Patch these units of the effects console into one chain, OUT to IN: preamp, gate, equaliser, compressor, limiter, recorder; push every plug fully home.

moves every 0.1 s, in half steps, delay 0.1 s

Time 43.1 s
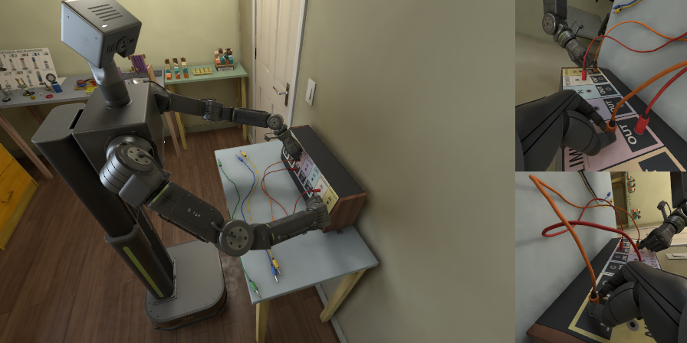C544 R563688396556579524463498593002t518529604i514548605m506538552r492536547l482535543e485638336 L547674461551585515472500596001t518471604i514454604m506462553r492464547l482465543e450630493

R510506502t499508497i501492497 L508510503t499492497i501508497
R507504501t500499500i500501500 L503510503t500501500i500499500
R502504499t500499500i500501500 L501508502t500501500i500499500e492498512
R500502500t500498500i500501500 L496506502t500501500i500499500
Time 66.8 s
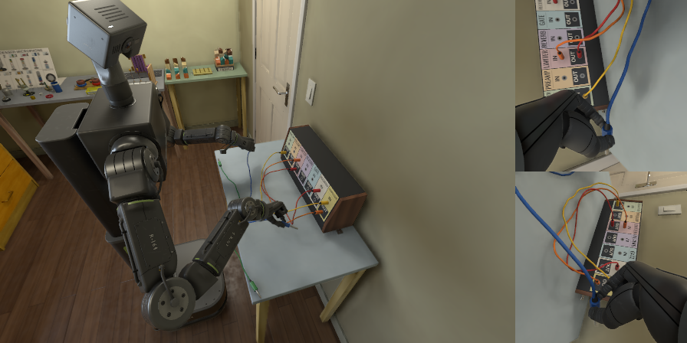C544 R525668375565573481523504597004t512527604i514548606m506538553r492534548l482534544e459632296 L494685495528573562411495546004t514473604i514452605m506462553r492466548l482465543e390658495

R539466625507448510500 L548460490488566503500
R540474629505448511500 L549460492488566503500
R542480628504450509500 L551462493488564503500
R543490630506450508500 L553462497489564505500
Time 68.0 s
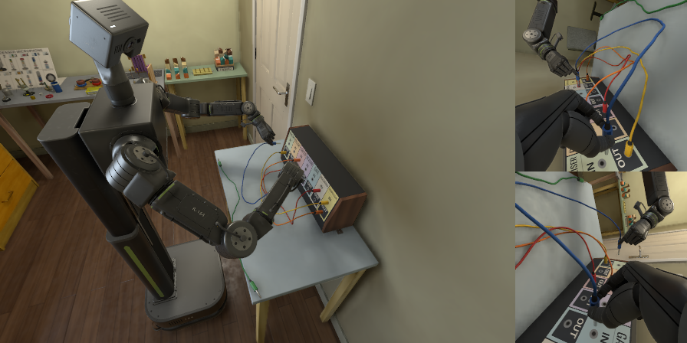C544 R541671425554581525461498592004t514527604i515548606m506538553r491536547l482535543e485637333 L520672490559581509482503598004t514473604i514452605m506462553r492465547l482465543e419638512

hold
hold
hold
hold
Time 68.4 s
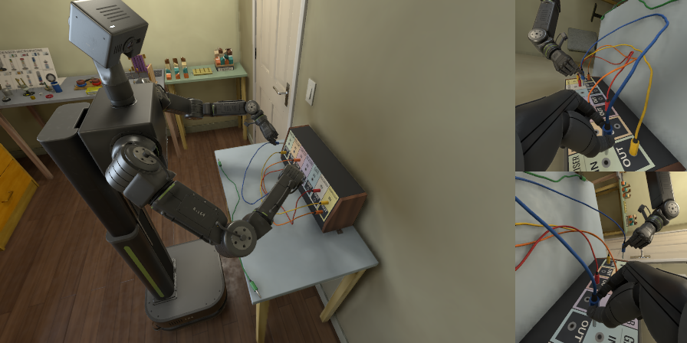C544 R541673425554581525461498592004t515527605i515548606m506538553r491536547l482535543e485638333 L522671490559581509482503598004t514473604i514452605m506462553r492465547l482465543e421638511

R497510497 L502498499
R495522498501500497500 L506500498
R492536497 L510502498
R493546499502500495500 L513502499501498502500
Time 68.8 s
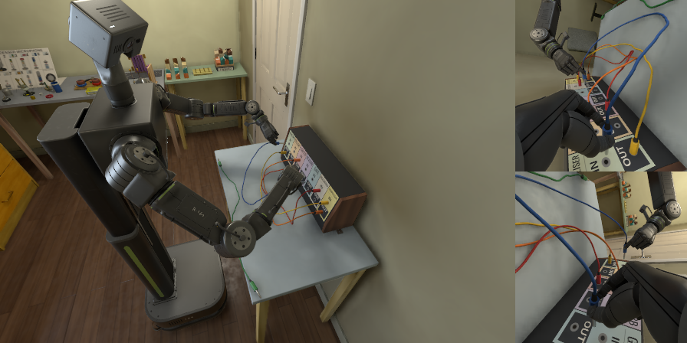C544 R540676425554580525461498592004t515527605i515548606m506538553r491536547l482535543e484639333 L523672490559581509482503598004t514473604i514452605m506462553r492465547l482465543e422638511

R496550500502500495500 L514502503
R500552500502500495500 L514502503
R510540502 L512502503
R517528504 L512500502
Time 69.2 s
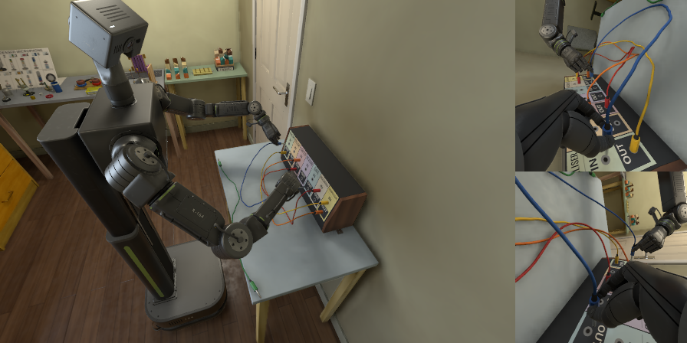C544 R541684425556579526461498592004t515527605i515548606m506538553r491536547l482535543e482642335 L526672491558581509481502598004t514473604i514452605m506462553r492465547l482465543e424638510

R518516505 L512500503
R518508505t501513495 L512502503
R517504504 L512502503
R514502503 L512502502
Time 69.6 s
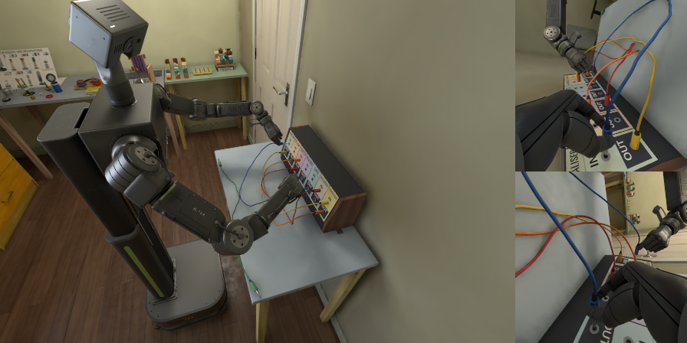C544 R544687426556579526461498592004t514527604i515548606m506538553r491536547l482535543e483642338 L528673491558581509481502598004t514473604i514452605m506462553r492465547l482465543e427638508

R512500503 L512500502
R510500502 L510500502
hold
hold
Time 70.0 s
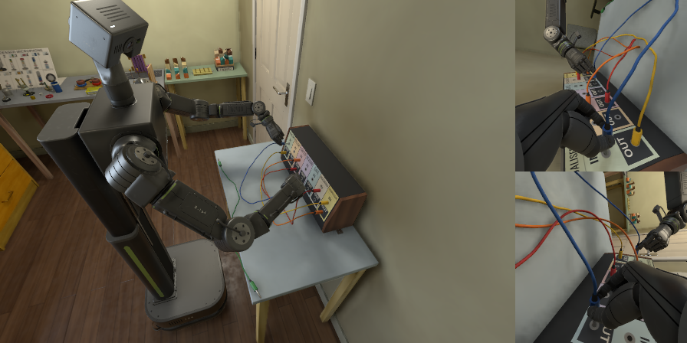C544 R546687427556578526461498592004t514527604i515548606m506538553r491536547l482535543e483642340 L530673492558581509481502598004t514473604i514452605m506462553r492465547l482465543e429637507

L500498500
hold
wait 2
R502500499t503521492i503479490m500500501 L500498500t504478491i503519491r499499500
R504500500t504530486i505471483 L504500500t505470485i505527485
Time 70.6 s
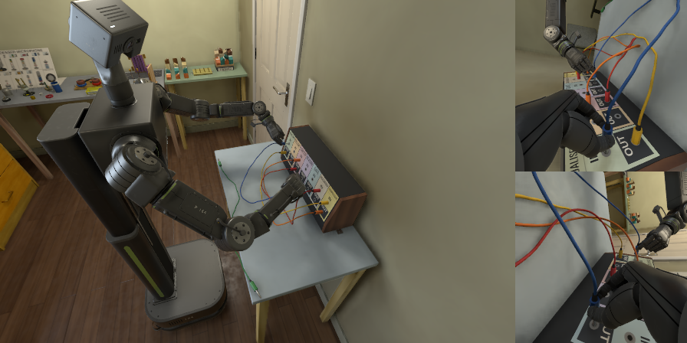C544 R546687427556578526461498592004t514527604i515548606m506538553r491536547l482535543e483642340 L530673492558581509481502598004t514473604i514452605m506462553r492465547l482465543e429637507

R512500502t504531485 L510500502t505469485i506528485
R517502504i507471483 L517502504
R521504504m500500499 L519502505i506528484
R522504506 L522504506t504471485i506529484
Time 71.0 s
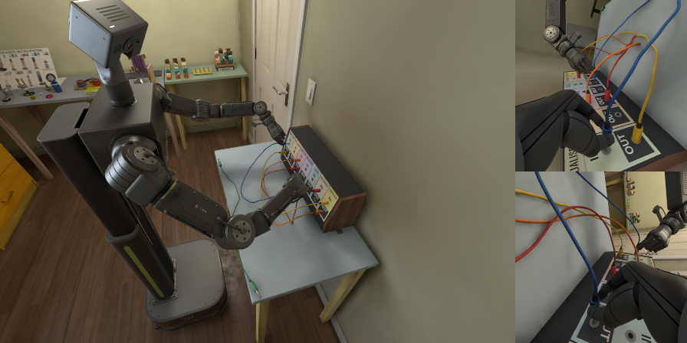C544 R548687427556578526461498592003t515528604i513547605m506538554r491536547l482535543e484642343 L532674492558581509481502598002t515471604i513452605m506462553r491464547l482465543e431637506

R527504508 L527506508
R530506509 L530508509
R531506506 L530508509
R535508507t500530485 L533508510t500472486
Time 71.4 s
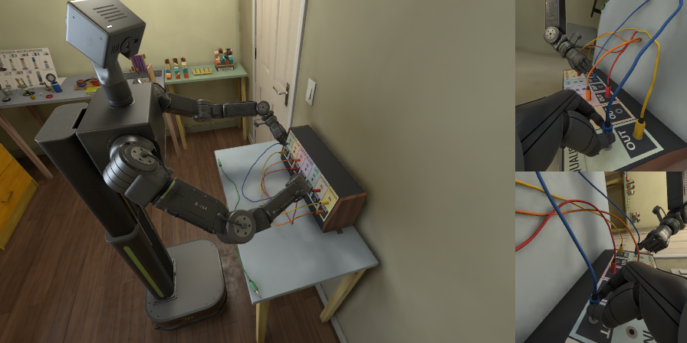C544 R550688428556579526461498592003t517528604i513547605m506538553r491536547l482535543e485641347 L535674493558581509482502598002t517471604i514451605m506462553r491464547l482465543e436636504

R536510508 L535510511
R532510508 L535512511i506531482
R527508506
hold
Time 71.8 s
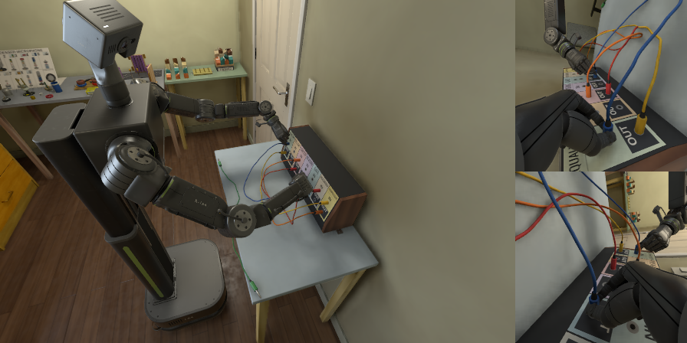C544 R553688429556579526461498592003t518527604i514547605m506538553r491536547l482535543e486640350 L537674494558581509482502598002t518471604i514452605m506462553r491464547l482465543e439634502

R521506504
hold
hold
R516506502t498522491i504478489 L515506504t499480491i504522489
R511504500t499507498i501493498 L510506502t500494498i501507498
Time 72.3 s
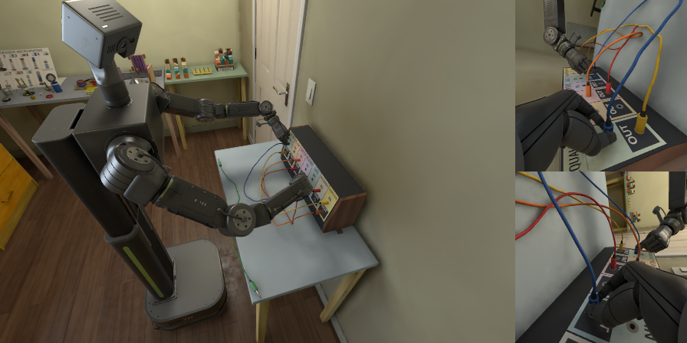C544 R553688429556579526461498592003t519527604i514547605m506538553r491536547l482535543e486640350 L537674494558581509482502598002t518471604i514452605m506462553r491464547l482465543e439634502

R506504499t500499500i500501500 L505504502t500501500i500499500
R504504498500500500500t500499500i499501500 L501504502t500501500i500498500
R499502498t499498500i499501500 L497502499t499501500i500498500
R491496495t499498500i500501500 L492496497t499502500i500498500
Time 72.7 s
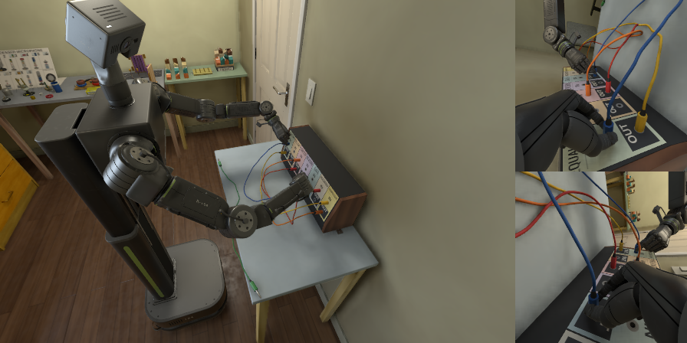C544 R554689429556579526461498592006t520526604i513549605m506538553r491536547l482535543e486641349 L538675494558581509481502598005t519473604i514449605m506462553r491464547l482465543e438635503

R483480492t498494500i500507499m500500502r500500501l500500501 L482478495t498506500i499494500m500500502r500500501l500500501
R478460490t496494500i499509499m500498503r500500503l500499503 L473462494t496507501i499493500m500501505l500501503
R469434483504504498500t495497500m500499506r500499503l500499502 L450450489t495504501i499495500m500501506r500502505l501503503
R460414472508508494500i500503500m500499503r500498505l501498504 L422450486m500501506r500501503l500501503
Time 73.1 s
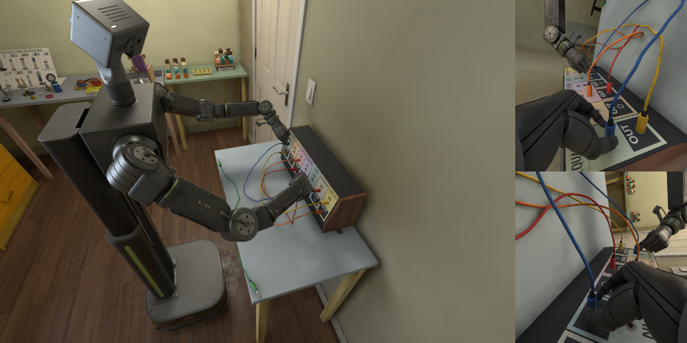C544 R552685428556578526461498592014t516520604i513556605m506537555r491536549l482534545e486640344 L536672494558581510481502598013t516479604i513443606m506463556r491464548l481466545e433635506

R442404451516518491500m500500505r500499503l500500503 L390462482500496500500r501502504
R425406428520526487500t498501500m500500505r500500503 L366478482502490499500r500501503l500500501
R415424404525532483500r500500502l500500501 L363496481504472498500t499500500m500500502r500501503l501500501
R409444389528534479500l500500501 L372510481507456497500r500500503l501501503
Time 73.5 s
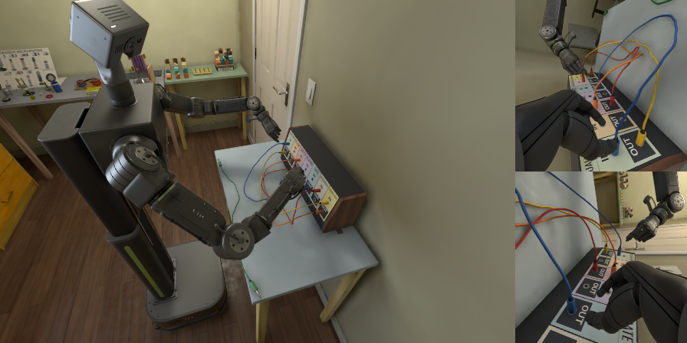C544 R543671420563573525471492595014t513521604i513558605m506536561r491534553l481534548e479640324 L519666492558581513477501597014t513479605i513442606m506464561r492467553l482467547e413636515

R410470378527534477500r500500502 L383520481508444494500l500500501
R412492372523534477500l501500501 L389524480508440494500l500500501
R416510371517536478500r500500501 L394528480508438492500l500500501
R418522370509540481500e315536440 L397530483508436492500
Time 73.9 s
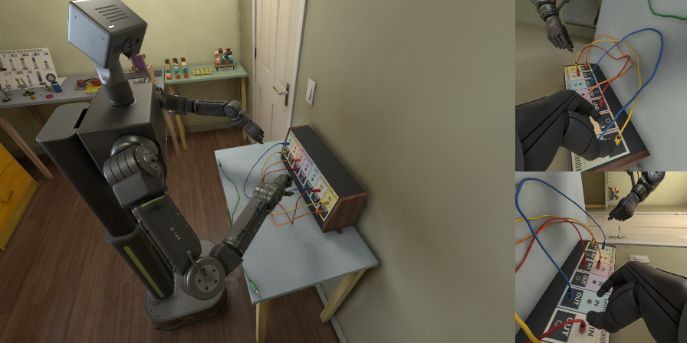C544 R530666400576562522488481597014t512521604i513558605m506537562r492534555l482534549e457644304 L499670490552578534449497586014t513479605i513442606m506464562r492467556l482467549e394637518

R422534370503544486500l500499501e304540469 L399534489509434492500
R425542367494548492500 L401536493509432492500
R430552367488554498500 L401540497512432493500
R432558366485558504500 L401544497512432493500
